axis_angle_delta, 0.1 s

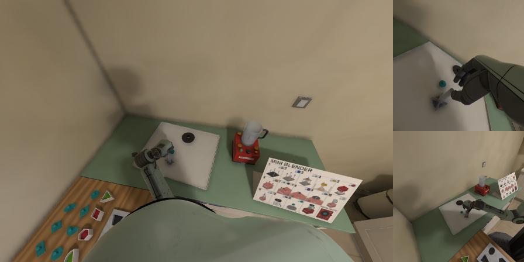R 595 -81 150, 12 -13 -98, 65 -74 18, 23, tips 20 35 149, 31 77 150, 8 77 150, -13 48 80. Base. Head -29 49. Camera 98 -37 893, 57 -31 -76, -48 -88 0

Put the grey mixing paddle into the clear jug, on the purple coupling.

position: 0.0 -0.1 -0.7; rotation: 0.48 0.88 0.00 0.5; gripper: 2.3; thumb: 0.0 0.0 0.0; index: 0.0 0.0 0.1; middle: 0.0 0.0 0.0; ring: 0.0 0.0 0.0
base: 0.0 0.0 0.0
